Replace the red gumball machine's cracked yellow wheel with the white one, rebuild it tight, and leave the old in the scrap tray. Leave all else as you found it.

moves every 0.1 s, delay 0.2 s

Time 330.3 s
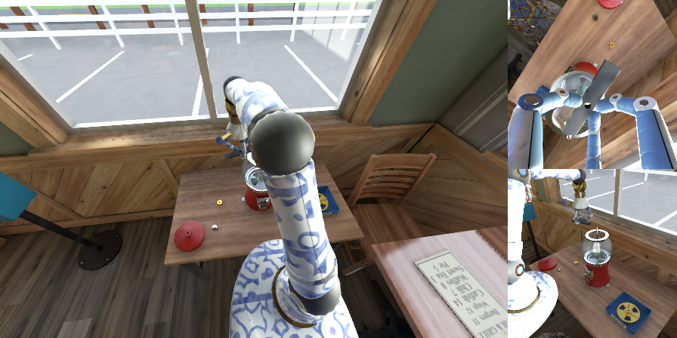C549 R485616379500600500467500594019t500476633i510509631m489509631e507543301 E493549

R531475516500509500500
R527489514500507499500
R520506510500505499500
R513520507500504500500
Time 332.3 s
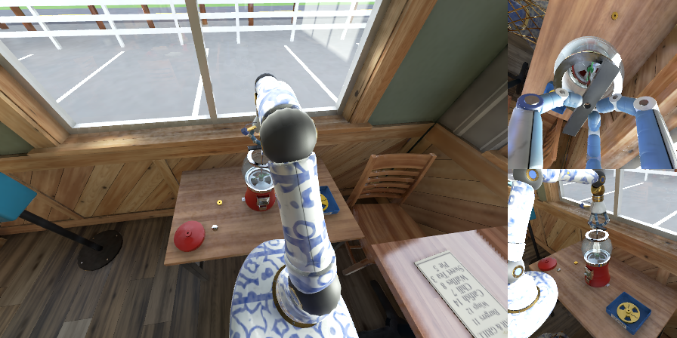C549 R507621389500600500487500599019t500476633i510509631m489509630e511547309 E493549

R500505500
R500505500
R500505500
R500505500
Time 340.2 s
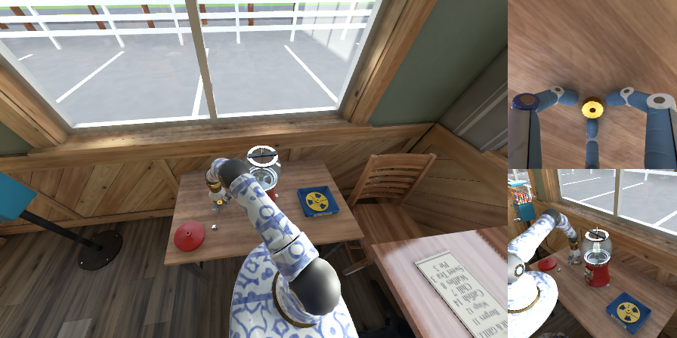C549 R447721378500600500403500474043t500470633i525515632m474515633e482601333 E493549

Rt500510500i493495500m508496500
Rt500513500i490494500m511494500
Rt500511500i490494500m511494500
Rt500507500i496498500m505497500
Rt500498498i497498497m503498497
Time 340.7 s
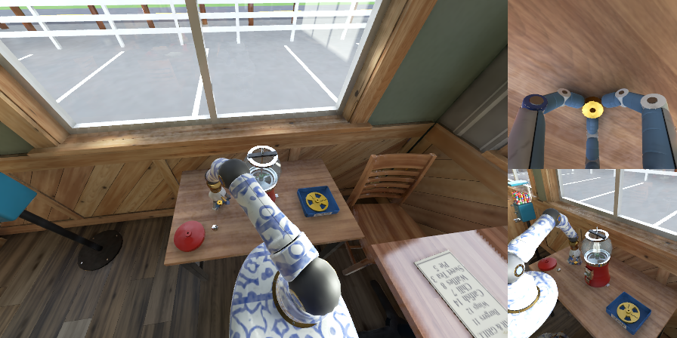C549 R447721378500600500403500474029t500478633i520512633m480512633e482601333 E493549

Rt500501495i491495493m509495492
Rt500506493i486492489m514492488
Rt500508494
Ri487494492m513493491
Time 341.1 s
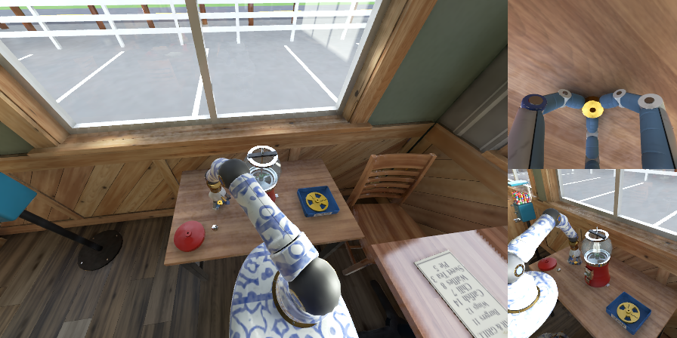C549 R448721378500600500403500474024t500479631i518509632m483509632e482601333 E493549

Rt500508496
hold
hold
R500492500
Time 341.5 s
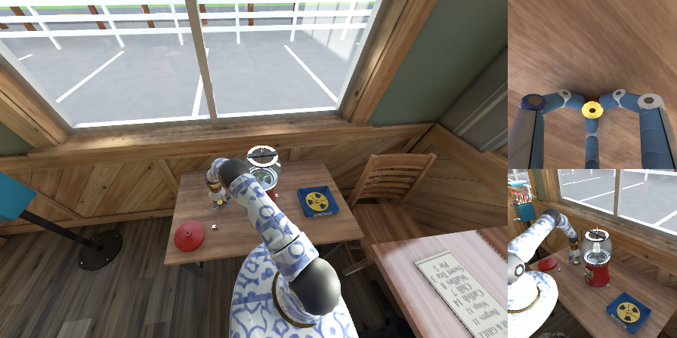C549 R448721378500600500403500474023t500480631i517509631m483509632e482601333 E493549

R500483500e500487497
R501471500500497500500e501478495
R501461500500494500500e505470494
R501452501500491500500e510465493
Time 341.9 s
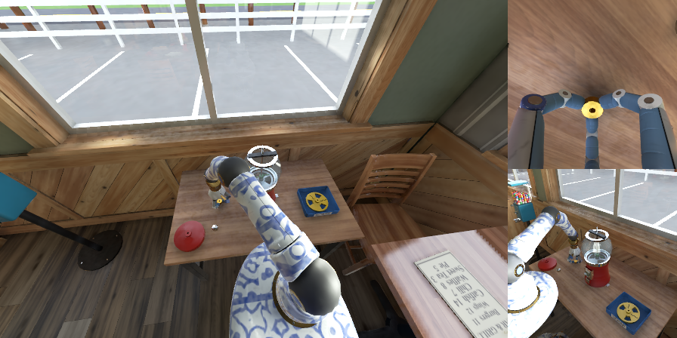C549 R448716378500600500403500474023t500480631i517509631m483509632e482598332 E493549

R503448501499488500500e513464492
R505446501499487500500
R506445501500486500500
R508446501500485500500
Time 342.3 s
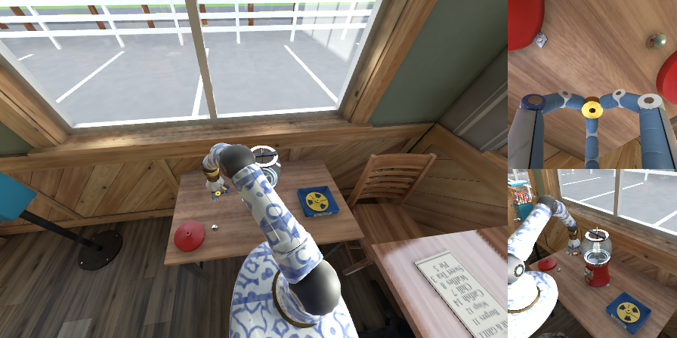C549 R449696379499600500408500460023t500480631i517509631m483509632e486583329 E493549

R510447502500484500500
R513449503499484500500
R517449504499485499500
R522451504500485499500
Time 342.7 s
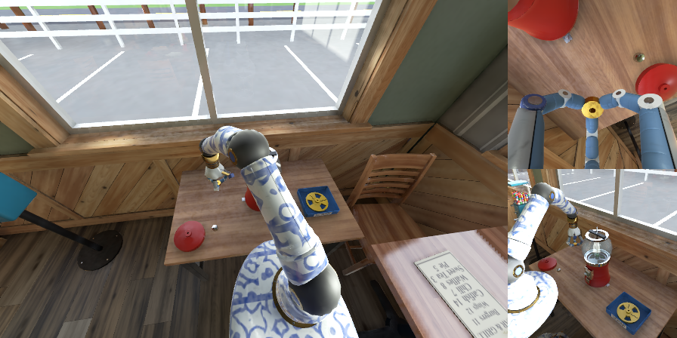C549 R452675379499600500418500442023t500480631i517509631m483509632e494568324 E493549

R526453504500485500500
R531457505499487500500
R534460506499488500500
R535461506500488500500
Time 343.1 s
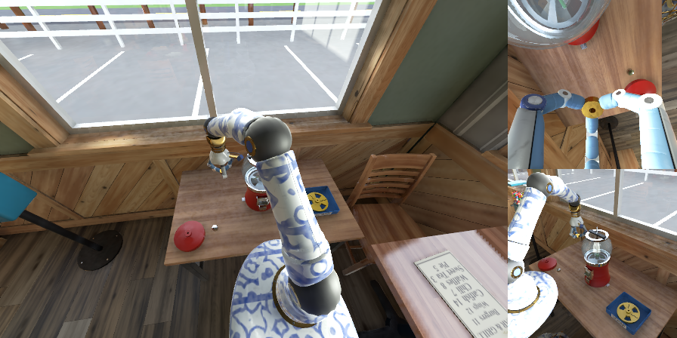C549 R463651381499600500436500423023t500480631i517509631m483509632e504557320 E493549

R536460506500489500500
R536460506500490500500
R535461506500490499500e514489489
R536460506500491499500e512491490
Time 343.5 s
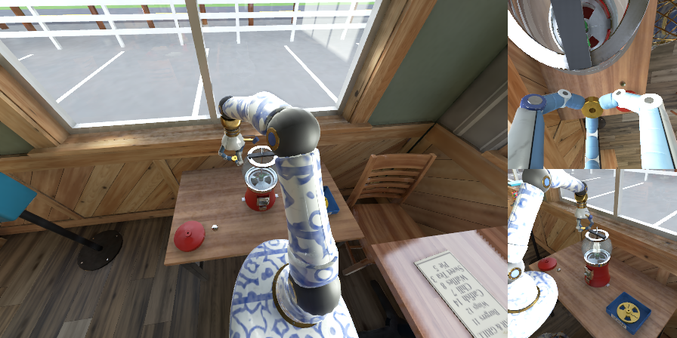C549 R478633383499600500450499414023t500480631i517509631m483509632e514550315 E493549

R536461506500493500500
R537463506500495500500i488493492m513492491
R536468506499496499500
R530482505
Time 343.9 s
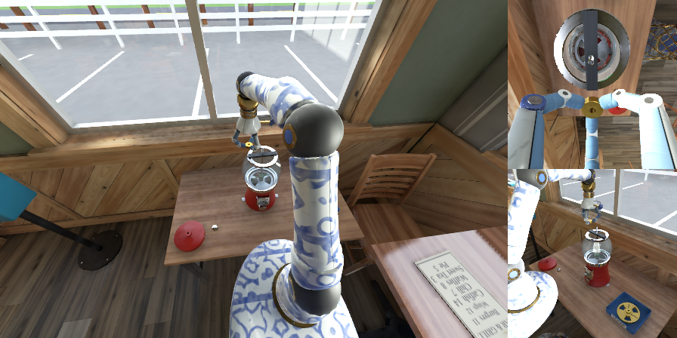C549 R494616386499600500461500408023t500480631i517509631m483509632e521545310 E493549

R523497504
R514511502500499500500
R507521501
R502521500500499500500
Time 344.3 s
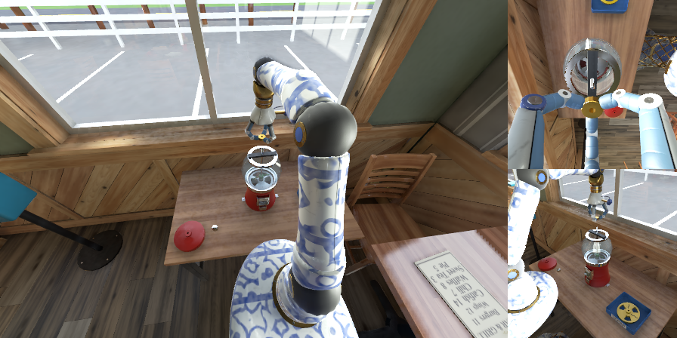C549 R506610387500600499463499407023t500479631i517509631m483509632e526544309 E493549

R500516500
R500509500
hold
hold
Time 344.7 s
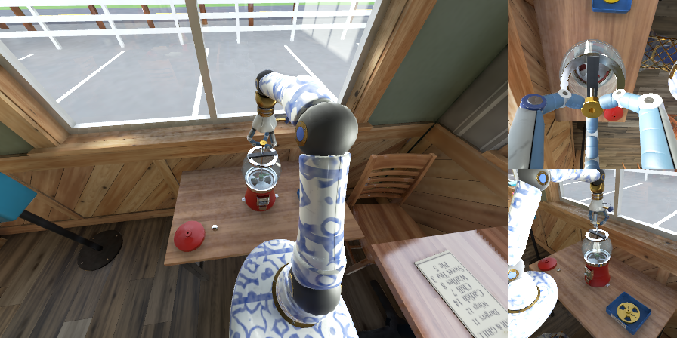C549 R507618388499600499465499406023t500479631i517509631m483509632e526545310 E493549

hold
R500500499
R499501499501500500500
R499501499
R499501498
R499502499
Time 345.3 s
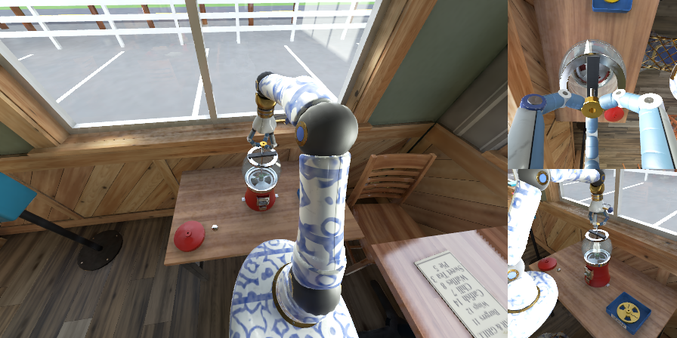C549 R507619387499600500465500406023t500479631i517509631m483509632e526545309 E493549

R499504500i488493492m512492491
R500505500
R500505499
R500504499
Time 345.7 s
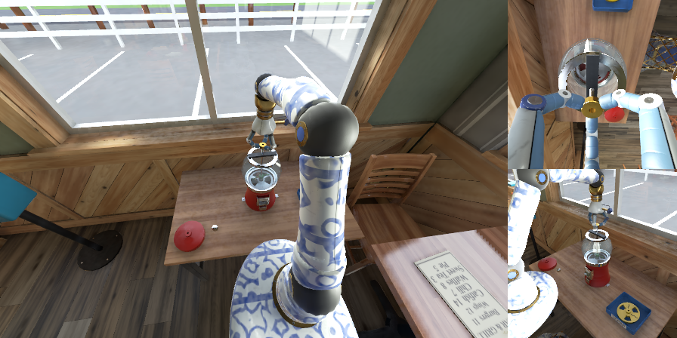C549 R507620387499600500465500406023t500479631i517509631m483509632e526544309 E493549

R500504500
R500505500
R500505500
R500505500
